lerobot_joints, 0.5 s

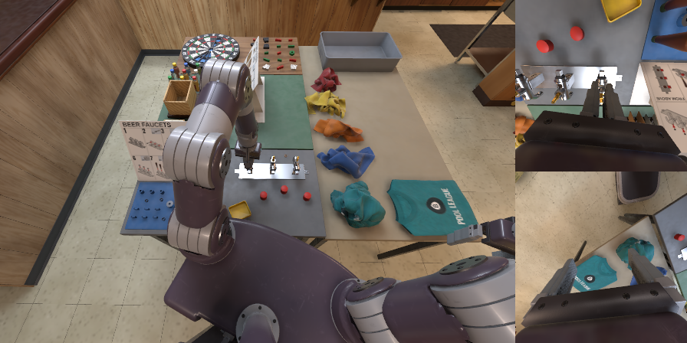R joints 43 22 1 116 0 41 -43, 324 -433 359, 0 0 -100, 0 100 0, 94. L joints 11 31 39 93 -3 15 7, 419 261 170, 3 2 -100, -25 97 1, 13. Torso joints 917. Base. Head 25 60. Camera 4 28 920, 45 21 -87, 42 -91 0
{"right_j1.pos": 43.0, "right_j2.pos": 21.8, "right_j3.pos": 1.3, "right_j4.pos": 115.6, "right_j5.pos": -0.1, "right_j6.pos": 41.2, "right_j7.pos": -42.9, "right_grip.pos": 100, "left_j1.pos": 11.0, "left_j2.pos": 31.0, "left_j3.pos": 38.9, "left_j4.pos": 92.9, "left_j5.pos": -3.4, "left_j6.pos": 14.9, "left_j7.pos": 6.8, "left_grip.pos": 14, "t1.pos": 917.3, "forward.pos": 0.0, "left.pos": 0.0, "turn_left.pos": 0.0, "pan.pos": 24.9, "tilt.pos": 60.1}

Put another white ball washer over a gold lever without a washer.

{"right_j1.pos": 43.0, "right_j2.pos": 21.7, "right_j3.pos": 1.3, "right_j4.pos": 115.7, "right_j5.pos": 0.0, "right_j6.pos": 41.3, "right_j7.pos": -43.0, "right_grip.pos": 100, "left_j1.pos": 3.6, "left_j2.pos": 34.2, "left_j3.pos": 38.9, "left_j4.pos": 85.2, "left_j5.pos": -11.1, "left_j6.pos": 10.7, "left_j7.pos": 21.2, "left_grip.pos": 9, "t1.pos": 917.3, "forward.pos": -0.1, "left.pos": 0.0, "turn_left.pos": 0.0, "pan.pos": 24.9, "tilt.pos": 60.1}
